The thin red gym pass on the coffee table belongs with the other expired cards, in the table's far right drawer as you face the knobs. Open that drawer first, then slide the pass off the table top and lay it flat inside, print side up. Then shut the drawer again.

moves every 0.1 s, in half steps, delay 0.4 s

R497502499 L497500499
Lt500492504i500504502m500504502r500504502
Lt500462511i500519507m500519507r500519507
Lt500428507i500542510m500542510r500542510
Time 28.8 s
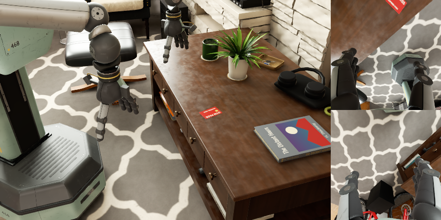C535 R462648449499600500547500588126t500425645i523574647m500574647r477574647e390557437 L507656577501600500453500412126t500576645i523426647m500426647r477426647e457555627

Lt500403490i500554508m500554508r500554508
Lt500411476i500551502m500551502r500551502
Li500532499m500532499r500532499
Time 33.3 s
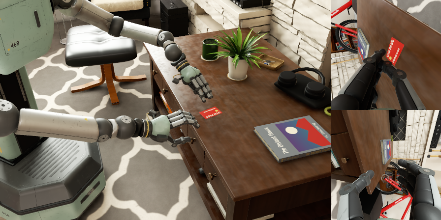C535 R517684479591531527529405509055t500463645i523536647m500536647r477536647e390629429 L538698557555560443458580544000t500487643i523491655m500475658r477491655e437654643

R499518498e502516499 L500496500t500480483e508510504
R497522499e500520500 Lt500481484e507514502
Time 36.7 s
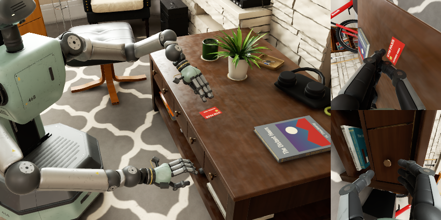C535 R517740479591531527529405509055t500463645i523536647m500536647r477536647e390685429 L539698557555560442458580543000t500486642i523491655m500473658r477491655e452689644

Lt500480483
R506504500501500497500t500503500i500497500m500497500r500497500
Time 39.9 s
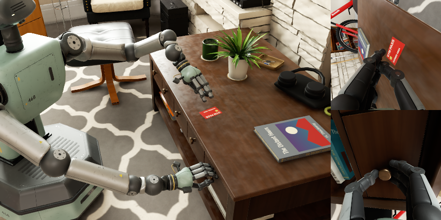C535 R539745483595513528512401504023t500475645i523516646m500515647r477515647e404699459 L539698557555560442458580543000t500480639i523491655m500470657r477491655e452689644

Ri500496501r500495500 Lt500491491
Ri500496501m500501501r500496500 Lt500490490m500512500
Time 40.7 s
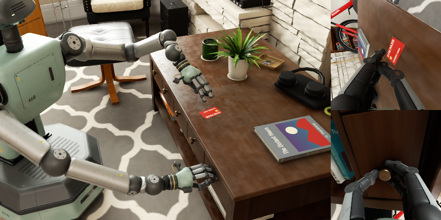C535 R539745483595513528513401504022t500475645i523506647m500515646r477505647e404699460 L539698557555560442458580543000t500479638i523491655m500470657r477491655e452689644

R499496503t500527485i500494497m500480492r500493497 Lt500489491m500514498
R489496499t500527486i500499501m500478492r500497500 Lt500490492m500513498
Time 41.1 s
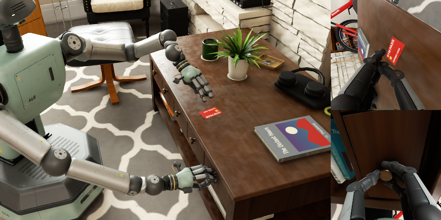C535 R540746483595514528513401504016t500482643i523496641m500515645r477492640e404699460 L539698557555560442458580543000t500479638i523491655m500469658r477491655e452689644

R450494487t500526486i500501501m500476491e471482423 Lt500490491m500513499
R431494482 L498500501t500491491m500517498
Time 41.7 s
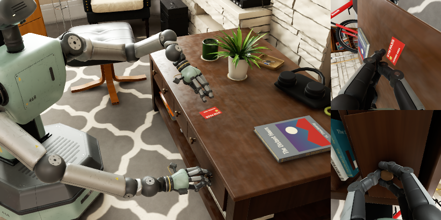C535 R534746481595514528513401504016t500483644i523494641m500516646r477488639e400698451 L539698557555560442458580543000t500478638i523491655m500470657r477491655e452689644

R410496474e441476433 Lt500490492
R410496474 L496500499t500489491
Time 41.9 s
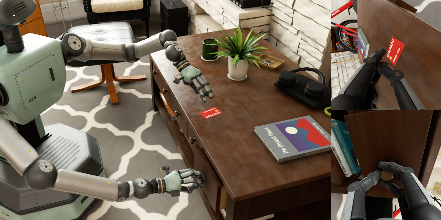C535 R526746479595514528513401504016t500483644i523494641m500516646r477488639e395697442 L539698557555560442458580543000t500478638i523491655m500470657r477491655e452689644

R412498474i500502501m500476490 Lt500491492m500514498
R410498474 Lt500489491
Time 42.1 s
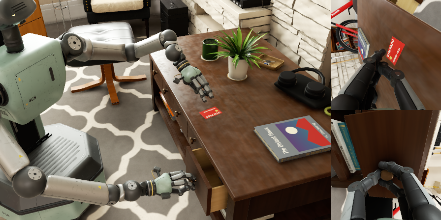C535 R515746476595514528513401504016t500483644i523494641m500516646r477488639e385696431 L539698557555560442458580543000t500479638i523491655m500470657r477491655e452689644

R410498474 Lt500490492m500515497
R409498473e433474456 Lt500492493m500517497
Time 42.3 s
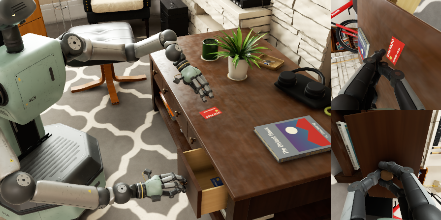C535 R508746474595513528513401504016t500483644i523494641m500516646r477488639e382695428 L539698557555560442458580543000t500478638i523491655m500469657r477491655e452690644

R414498475 Lt500491492m500513499
R426498478 Lm500512500
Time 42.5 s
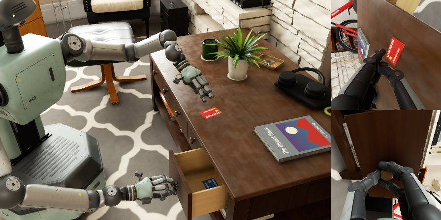C535 R498745470595513528513401504015t500483644i523494641m500516646r477488639e372694420 L538698557555560442458580543000t500478638i523491655m500470657r477491655e452690644

R444498484i500502501m500475489 Lt500490491
R468498491 Lt500492493
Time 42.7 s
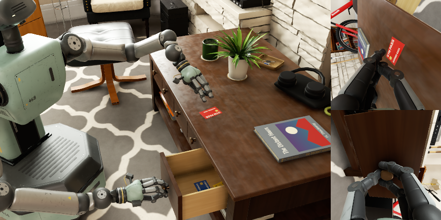C535 R489745468595513528513401504015t500483644i523494641m500516646r477488639e366692416 L539698557555560442458580543000t500477637i523491655m500470656r477491655e452690644

R482498495 Lt500492492m500514499
Lt500490491
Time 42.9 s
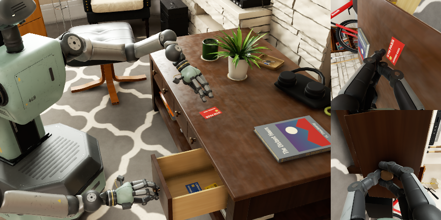C535 R483745466595513528513401504015t500483644i523494641m500516646r477488639e363691415 L538698557555560442458580543000t500477637i523491655m500470656r477491655e452690644

Lt500490492m500514498
hold
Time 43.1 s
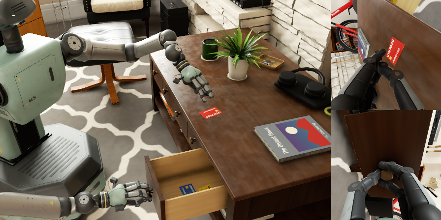C535 R477745464595513528513401504015t500483644i523494641m500516646r477488639e358691413 L538698557555560442458580543000t500477637i523491655m500468657r477491655e452690644

Rt500514494m500487495 L507510496502500499500t500492494m500514498
Rt500499500i500501500m500499500 L520530489502498499500t500491493m500513498
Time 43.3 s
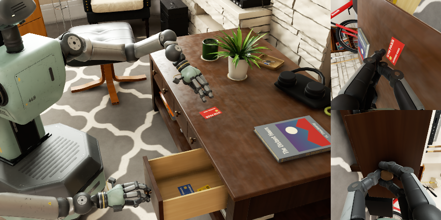C535 R477745464595513528513401504015t500483644i523494641m500516646r477488639e358691413 L539698557555560442458580543000t500477637i523491655m500469657r477491655e452690644

Rm500501500r500501500 L527544485t500493493m500516498
Ri500501500 L525546488t500491492m500513499
Rt500500499i500502500m500500499r500502500 L518542490t500493493
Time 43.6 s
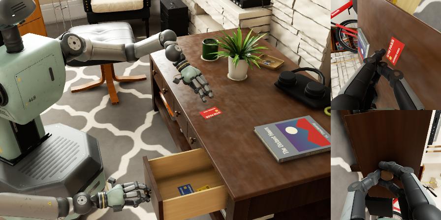C535 R477745464595513528513401504015t500483644i523494642m500516646r477488639e358691413 L539698557555560442458580543000t500477637i523491655m500469656r477491655e452690644

Rm500499499r500502500 L507534496t500492492m500513500
Rt500497499i500506501m500502499r500506501 L502524499t500490490
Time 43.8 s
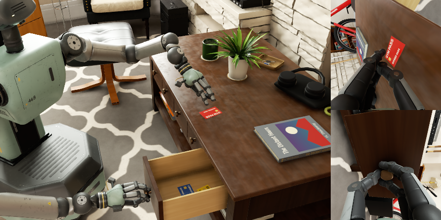C535 R477745464595513528513401504018t500481645i523494641m500517647r477488639e358691413 L542703555556561443458580543000t500476637i523491655m500469656r477491655e453691642

Rt500491500i500517503m500507499r500518505 L500510500t500492493m500517498
Rt500486500i500520504m500512499r500522506 Lm500515499
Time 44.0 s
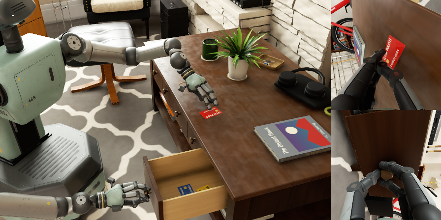C535 R476745464595514528513401504022t500480645i523495641m500519647r477488639e357690412 L544707554556561443458580543000t500476637i523491655m500468656r477491655e453693640

Rt500487501i500523504m500514499r500525506 Lm500515498
Rt500492501i500520503m500507500r500525504 Lt500492493m500515498
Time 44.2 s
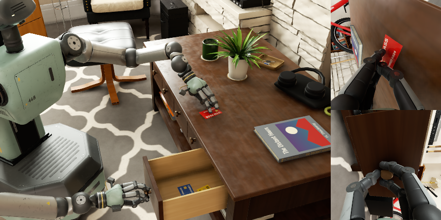C535 R476745464595514528513401504024t500479644i523497641m500520647r477490639e357690412 L545711553556560443458580543000t500477637i523491655m500468657r477491655e452695639

Rt500498501m500501501 Lt500491493m500513498
R488502495t500501500m500497501r500512501 L496502489
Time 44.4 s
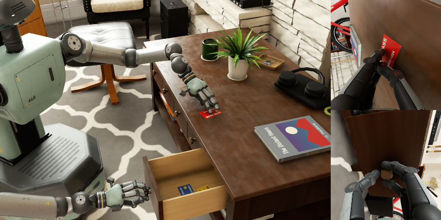C535 R476745464595514528513401504034t500473644i523508644m500525646r477502643e357690412 L545711553556560443458580543000t500477637i523491655m500469657r477491655e452695639

R472502490t500503500m500496500 L495504470500504500500t500492493m500513499
R460492488t500503500m500496500 L494504449502506499500t500492493r500501500
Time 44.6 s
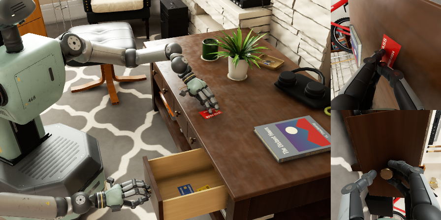C535 R476745464595514528513401504049t500466645i523520646m500533646r477516646e357690412 L545711553556560443458580543000t500477637i523491655m500469657r477490655e452695639

R458472488499498503500t500504500i500501500 L492504431502508499500t500493493i500501500m500513500
R472450492498498507500 L489502421500510500500t500492493m500514499
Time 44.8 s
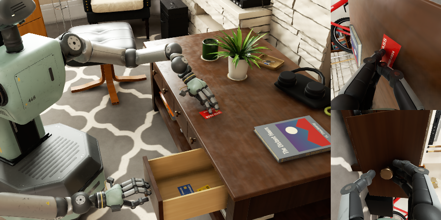C535 R475745464595514528513401504049t500466645i523525646m500532646r477524647e357690412 L545711553556560443458580543000t500476637i523491655m500469656r477490655e452695639

R491432499499500509500t500502500e478442478 L491502421500510500500m500517498
R505422503498500507500e485438480 L491502421500510500500t500490491i500503500m500516498
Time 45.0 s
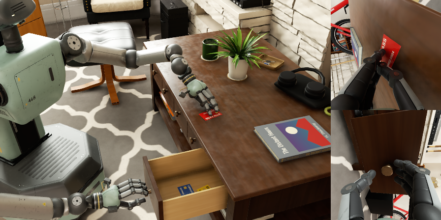C535 R470744462595514528514401504044t500468645i523527647m500530647r477527647e352689410 L545712547555560442459580544000t500476636i523490656m500468656r477490656e454697636

R509416503496500508500e486442483 L491502419500510500500t500493494m500514498r500503499
R508418504497500509500e487440485 L491502419500508500500t500492494m500517497
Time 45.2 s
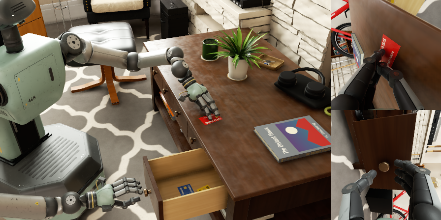C535 R467739461594517528516401505041t500469645i523527647m500528647r477528647e348684408 L544712539552560440461580546000t500476637i523489656m500467657r477490656e457698630

R507416502497500509500 L491502419500508500500i500502500m500514498
R509420501499500509500 L492504423500510500500t500493494m500513499
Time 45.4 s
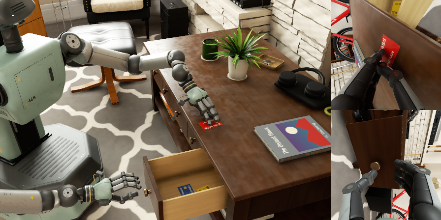C535 R467732461594519528518402505040t500470645i523528647m500528647r477528647e347681406 L543712532551560439462580547000t500476637i523489656m500468656r477490656e458698627

R509424503499500509500 L492504423500510500500t500492493i500502499
R507432502498500507500 L492504425500508500500t500493493i500503499m500513500
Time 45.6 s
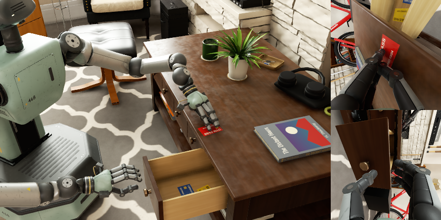C535 R468723462593522528521403506040t500470645i523528647m500528647r477528647e346675405 L542712523548561437464580548000t500476637i523489656m500468656r477490656e461698621

R504452501497500505500 L492504437500506500500t500494494i500501499
R503472503499498504500 L495504458500506500500t500493493
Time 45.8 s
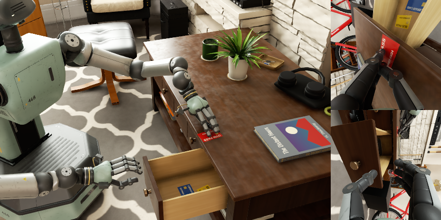C535 R469714462593526527525403507040t500470645i523528647m500528647r477528647e344668403 L541712514546560435465580550000t500475637i523490656m500468656r477491655e463699614

Lm500515499
R500500500500500500500 L499506498t500490491i500498500r500500501
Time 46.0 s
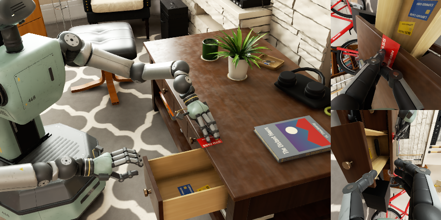C535 R470705462592529527528404508040t500470645i523528647m500528647r477528647e343662403 L540711504544560433468580551000t500475636i523492655m500467656r477491655e465698605

R500502500 Lt500492493i500497499m500517498
Lt500492494m500514498
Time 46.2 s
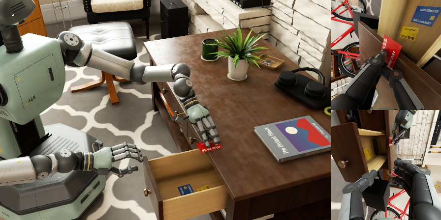C535 R471701462591531527529405509040t500470645i523528647m500528647r477528647e343660403 L539711499542560432469580551000t500476637i523494655m500467657r477492655e466698602

Lt500490491i500497499m500517497
Lt500493494i500498498m500517497r500503499
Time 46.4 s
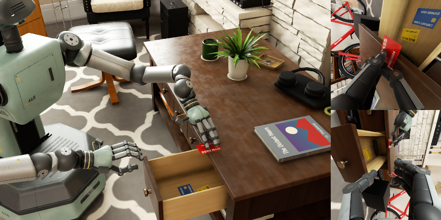C535 R471701462591531527530405509040t500470645i523528647m500528647r477528647e343659402 L539711498542560432469580552000t500476636i523494655m500467657r477492655e466698601

R499502503 Lt500492494i500499498m500513499r500504499
Lt500494495i500503499
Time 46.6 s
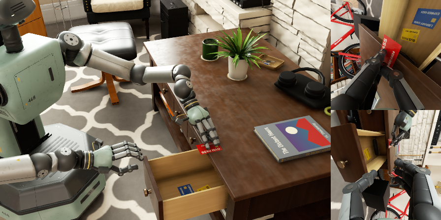C535 R471701462591531527530405509040t500470645i523528647m500528647r477528647e343659402 L539711498542560432469580552000t500476637i523492656m500468657r477491656e466698601

Lt500494494i500501501r500501499
Lt500493492
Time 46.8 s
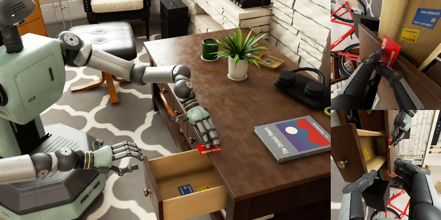C535 R471701462591531527530405509040t500470645i523528647m500528647r477528647e343660402 L539712498542560432469580552000t500475636i523490654m500468656r477490656e466698601

Lt500495494i500499501
Lt500494495i500503500
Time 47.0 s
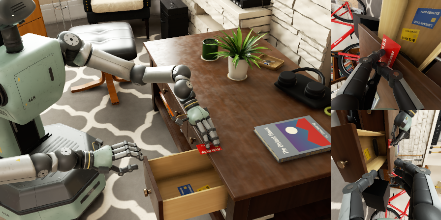C535 R471701462591531527530405509040t500470645i523528647m500528647r477528647e343660402 L539712498542560432469580552000t500475636i523490653m500468656r477490656e466698601

R506502504t500503500i500498500m500497500r500497500 L501496502i500504500r500502499
R526502515t500505500i500495500m500495500r500495500e535492503 L499476503t500493494r500503499
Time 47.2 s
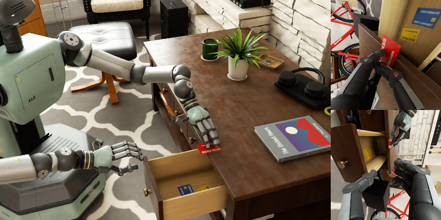C535 R471701462591531527530405509040t500470645i523528647m500528647r477528647e343660403 L539712498542560432469580552000t500475636i523490654m500467656r477490656e466698601

R548500524499500503500t500505500m500495500r500495500e562488509 L497458511t500492494i500503500r500502500
R566498535497500505500t500505500i500495500m500495500r500495500e583484515 L495454537i500499501r500500501
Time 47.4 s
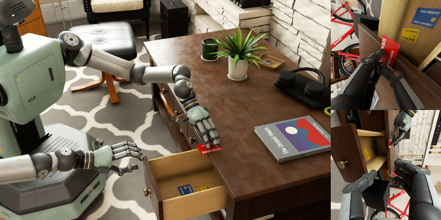C535 R471701462591531527530405509040t500470645i523528647m500528647r477528647e343660403 L539712498542560432469580552000t500476636i523490655m500468656r477489655e466698601

R579498544497498505500t500505500i500495500m500495500r500495500e596486524 L492462566t500493495r500499501
R587502548497498505500t500501500i500499500m500499500r500499500e601490533 L488470588t500494495i500498500m500514498
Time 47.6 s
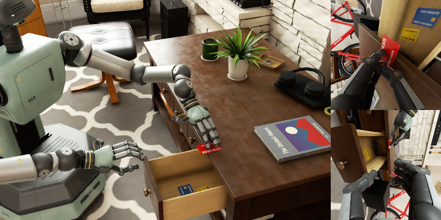C535 R473701464591531528530405509036t500472645i523526647m500526647r477526647e346659403 L539710498542560432469580552000t500476636i523492655m500468656r477491655e467697601

R586498546499500504500t500510497i500495499m500495499r500495499e598486538 L485472597t500492493i500498500m500514499
R584498544499500504500t500502500i500498500m500498500r500498500e592488544 L486474601t500494495i500497500e488468588
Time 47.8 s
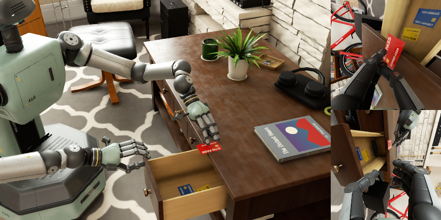C535 R478701466591532527531405509032t500474645i523524647m500523647r477524647e350659403 L539706500542560432469580552000t500476636i523493655m500468656r477491655e467696601

R584500544497500505500t500507498i500496499m500496499r500496499 L486474601t500494494i500496501e485450604
R581500543497500505500t500498501i500501500m500501500r500501500 L486474599t500494495i500496501m500514499e480452595
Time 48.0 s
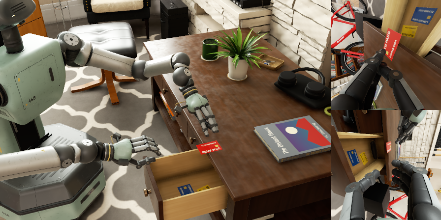C535 R490701472589535528533406511026t500477645i523521647m500521647r477521647e366657408 L538701511542560432469580552000t500475637i523491656m500468656r477491656e467694610

R574498541499500504500i500501500m500501500r500501500 L485476591i500496501e476466575
R559500533499500504500t500498501i500500501m500501500r500501500 L490480573t500494495i500496501
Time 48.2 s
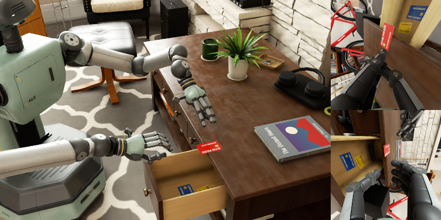C535 R497701476589536528535407511022t500480644i523520646m500520646r477520646e371656410 L537699519542560432469580552000t500475636i523494655m500468656r477491656e466694614

R538500519 L492488547t500492493
R517502507 L495496523t500494495i500497500
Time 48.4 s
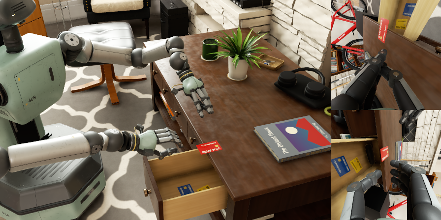C535 R509701482588539528537408512018t500482644i523518646m500518646r477518646e385655419 L535695533542560432469580552000t500476636i523492656m500467656r477491656e462686631

R503500501
hold
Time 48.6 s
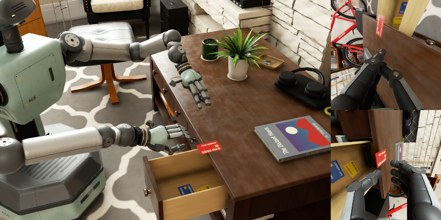C535 R516701486587540528539409512021t500480645i523519646m500519646r477519646e392655424 L534693542542560432469580552000t500476637i523490656m500468656r477491656e459684638

L499500498i500498500m500514498
hold
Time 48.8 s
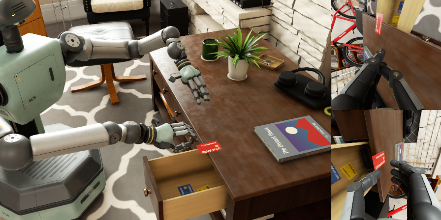C535 R519701487587541528539409512021t500480645i523519647m500519646r477519646e394655426 L533692545542560432469580552000t500476636i523490656m500468656r477491656e458683640

hold
Li500496501m500513499
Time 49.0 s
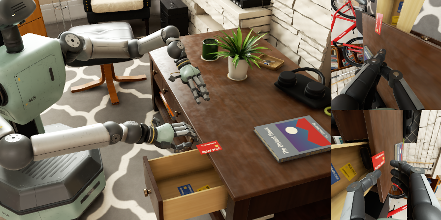C535 R519701487587541528539409512021t500480645i523518647m500519646r477519646e394655426 L533692545542560432469580552000t500476637i523493655m500468656r477491656e458683640

R497500497
Lt500494494
Li500496501m500513500
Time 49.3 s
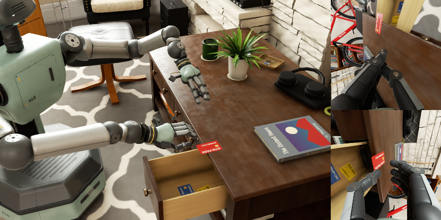C535 R519701487587541528539409512021t500480645i523518647m500519646r477519646e394655426 L533692545542560432469580552000t500476637i523495655m500468656r477491656e458683640

L498500501i500496501
hold
R503516501501500496500 Lm500514499
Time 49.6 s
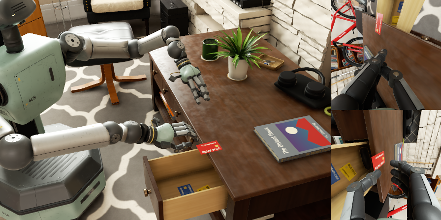C535 R518701487587541528539409512021t500480645i523518647m500519646r477519646e394655425 L533692544542560432469580552000t500476636i523492656m500468656r477491656e458683640

R508538504503500489500 Lt500492493
R512554505505500484500 Lm500516498
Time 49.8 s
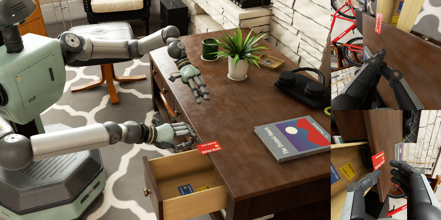C535 R518701487587541528539409512021t500480645i523518647m500519646r477519646e394655425 L533692544542560432469580552000t500476636i523490656m500467657r477491656e458683640

R514562506507502481500e509562516 Lt500493494i500501500m500514498
R519548506505502484500e513548521
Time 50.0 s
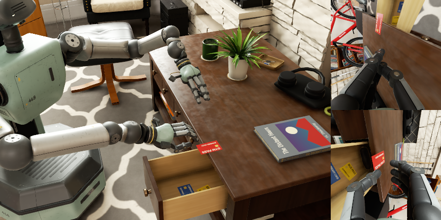C535 R519702487588540528538408512021t500480645i523518647m500519646r477519646e394657425 L533692545542560432469580552000t500476636i523488656m500467657r477491656e458683640

R524526509503500491500e518526524 Lt500492494m500513498
R526512510 Lt500494495i500499500m500513499
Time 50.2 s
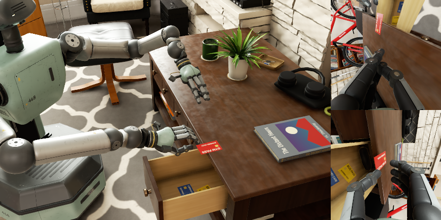C535 R520708488590534528533406510021t500480645i523518647m500519646r477519646e394663426 L533692545542560432469580552000t500476637i523488656m500468657r477491656e458683640

R526504508 Lt500493494i500499500
R518500505
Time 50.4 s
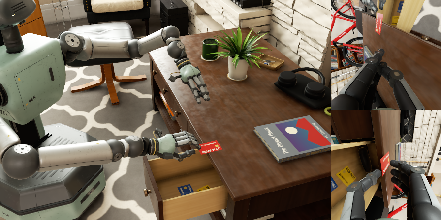C535 R523713488592528528527404508021t500480645i523518647m500519646r477519646e396669428 L533692545542560432469580552000t500476636i523488656m500468656r477491656e458683640

Lt500492493
Lt500494495i500498500
